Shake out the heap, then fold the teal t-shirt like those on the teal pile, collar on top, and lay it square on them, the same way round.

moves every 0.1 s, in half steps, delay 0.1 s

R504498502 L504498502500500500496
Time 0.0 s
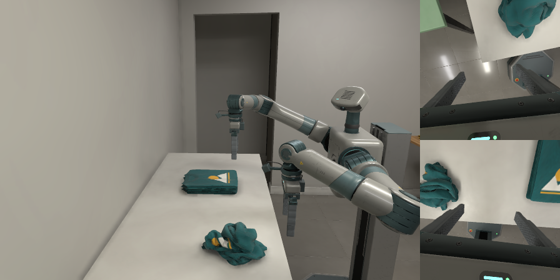C515 R532623618500600500515500599128e579570688 L567646490500600500515500599128e628604437

L500500514
L497502533500500500491
L491508560e462460515
L487516587500500500491e442450525
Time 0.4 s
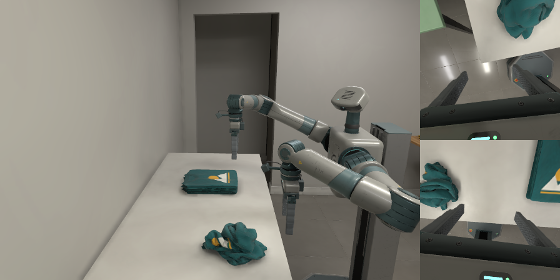C515 R532623618500600500515500599128e579570688 L567647492500600500515500599115e627603437

L485526605e428448532
L483536613501500502490
R501498502 L483544611
L484550608501500502490e413462546
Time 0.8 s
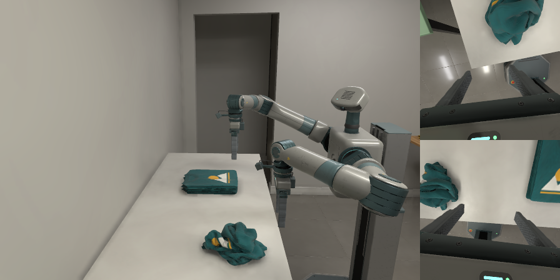C515 R532623618500600500515500599128e579570688 L564651508500600499515500599096e617594441

L485558602
L486566600503500501490
L484572594
L485578588503500501492
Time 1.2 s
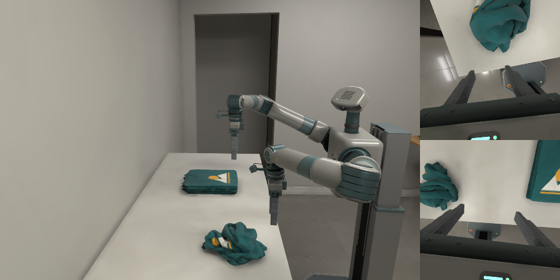C515 R532623618500600500515500599128e579570688 L561661524500600499515501599076e603588450

L486586578
L488594567501500502497e422510555
L493588552e434514550
L496574538
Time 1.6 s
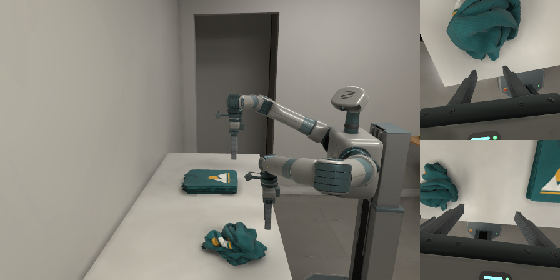C515 R531623618500600500515500599128e579570688 L558677538501600500515500599065e587588461

L498550523
L500526512
hold
hold
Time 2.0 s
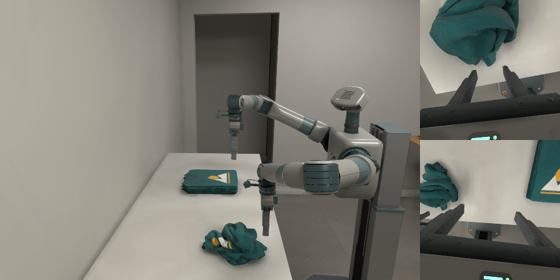C515 R532623618500600500515500599128e579570688 L558684540500600500515500599065e583590464

hold
hold
hold
L502496503
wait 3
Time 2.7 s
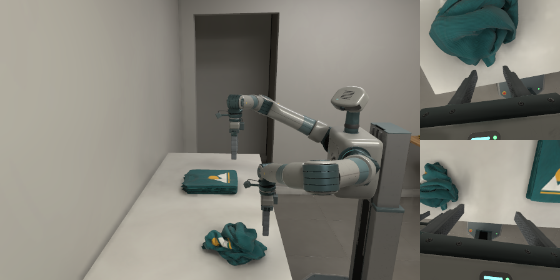C515 R532623618500600500515500599128e579570688 L558684541500600500515500599065e583590464

L503498501500500500497
L501508502500500500497
L501522502
L499542503e484534505
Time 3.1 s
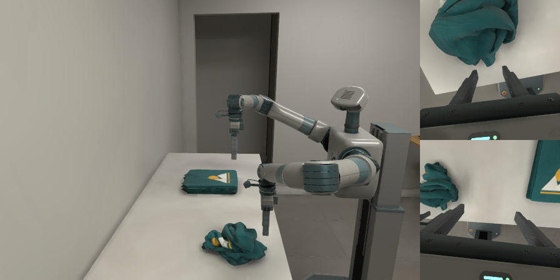C515 R532623618500600500515500599128e579570688 L558684541500600500515500599062e583590464

L499556503500500500495e482552505
L497564502
L498568501
L499568503
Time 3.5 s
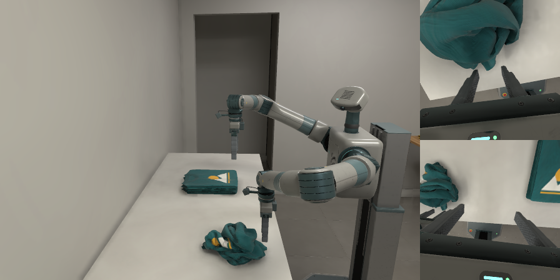C515 R531623618500600500515500599128e579570688 L557693541500600500515500599057e580596464

L502566503
L502556503
L501542502
L501524502
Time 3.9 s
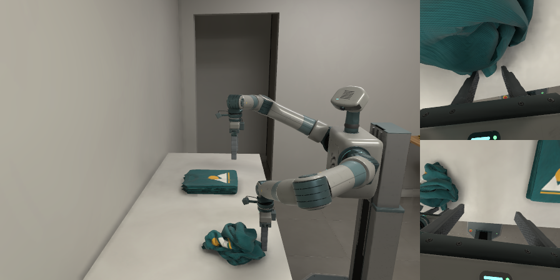C515 R532623618500600500515500599128e579570688 L557704541500600500515500599057e578602466

hold
L503502501
hold
hold
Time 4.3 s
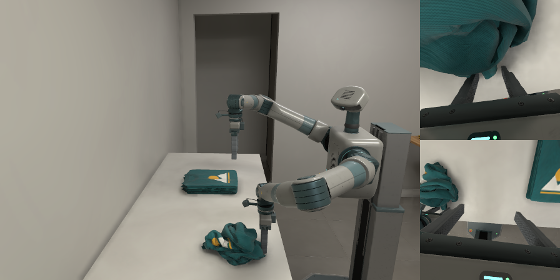C515 R532623618500600500515500599128e579570688 L557706541500600500515500599057e577604466

L503500501500500500490
hold
hold
hold
L501498502500500500490
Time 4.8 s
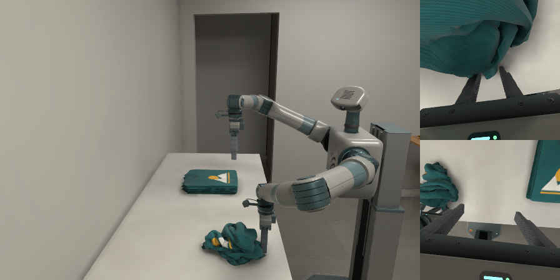C515 R532623618500600500515500599128e579570688 L557706541500600500515500599047e577604466

hold
hold
hold
L503498501500500500490
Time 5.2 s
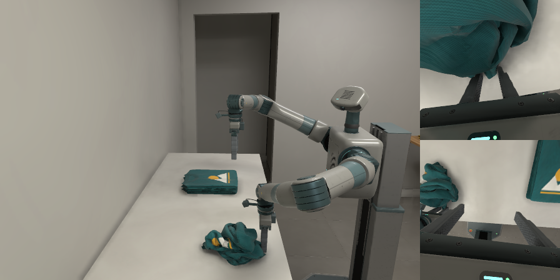C515 R532623618500600500515500599128e579570688 L557706541500600500515500599037e577604466

hold
hold
hold
L502498503500500500490
L502498503500500500490
